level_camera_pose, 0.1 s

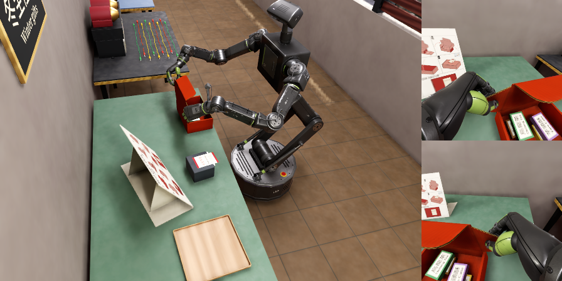R -189 1022 1588, 13 75 -64, -98 0 -20, 0, tips 15 38 124, 21 51 125, 4 52 125, -13 52 122, -27 50 110. L -91 1018 1302, -24 74 63, 94 2 34, 1, tips 15 -36 125, 21 -53 125, 4 -52 126, -12 -51 122, -27 -53 109. Base. Camera 1198, 2 68 73, 100 -3 0
R453756647513575436402500480000t500500500i500500500m500500500r500500500l500500500 L477754575476574563594502534001t500500500i500500500m500500500r500500500l500500500 B500500500

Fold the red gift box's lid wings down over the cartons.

R454756647503575434400500496000t501511496i500495498m500497499r501497499 L478755576468573560589502545000t501493497i499507498m500503498r500504499l500505500
